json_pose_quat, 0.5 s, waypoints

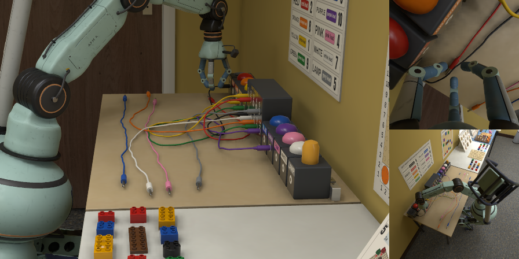R 588 165 801, 3 -2 -100, -99 10 -3, 31, tips 0 -23 147, 20 12 146, -20 11 146. Base. Camera -372 -1710 1292, 41 86 -29, 90 -43 1
{"arm": {"position": [0.588, 0.165, 0.801], "rotation": [0.005, -0.670, 0.742, -0.016], "gripper": 0.031, "thumb": [0.000, -0.023, 0.147], "index": [0.020, 0.012, 0.146], "middle": [-0.020, 0.011, 0.146]}, "base": [0.000, 0.000, 0.000]}

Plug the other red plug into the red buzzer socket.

{"arm": {"position": [0.588, 0.166, 0.798], "rotation": [0.008, -0.675, 0.737, -0.017], "thumb": [0.000, -0.024, 0.147], "index": [0.020, 0.012, 0.147], "middle": [-0.021, 0.012, 0.147]}}
